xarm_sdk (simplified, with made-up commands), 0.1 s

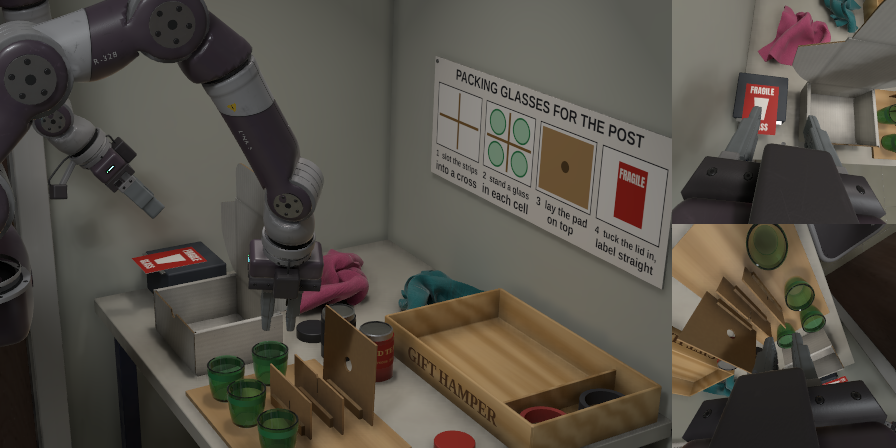R 461 -170 174, 5 32 -95, -92 38 8, 22. L 438 273 205, 65 -6 -75, -9 -100 1, 57. Base. Camera -139 -1389 838, 46 81 -36, 87 -49 1
right.set_servo_cartesian([460.7, -169.6, 173.8, 175.0, 18.3, -113.9])
right.set_gripper_position(201)
left.set_servo_cartesian([437.7, 273.4, 205.5, 179.6, -41.0, -4.9])
left.set_gripper_position(515)
base.move(0.0, 0.0, 0.0)

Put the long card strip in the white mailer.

right.set_servo_cartesian([498.6, -176.1, 133.8, 178.1, 18.1, -100.5])
left.set_servo_cartesian([437.8, 273.6, 205.3, 179.5, -41.0, -4.9])
base.move(0.1, 0.0, 0.0)
